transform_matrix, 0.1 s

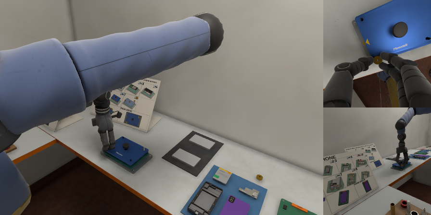R 578 -73 61, 0 0 -100, -58 -81 0, 14, tips 0 -20 176, 15 17 177, -15 16 177. Base. Camera -61 -608 695, 82 34 -47, 40 -92 4
matrix: 0.813 -0.582 0.000 0.578 -0.582 -0.813 -0.002 -0.073 0.001 0.002 -1.000 0.061; gripper: 0.014; thumb: 0.000 -0.020 0.176; index: 0.015 0.017 0.177; middle: -0.015 0.016 0.177
base: 0.000 0.000 0.000

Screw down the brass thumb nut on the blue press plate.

matrix: 0.507 -0.862 -0.002 0.579 -0.862 -0.507 -0.001 -0.073 0.000 0.002 -1.000 0.062; gripper: 0.000; thumb: 0.000 -0.009 0.172; index: 0.015 0.008 0.175; middle: -0.015 0.009 0.175
base: 0.000 0.000 -0.001
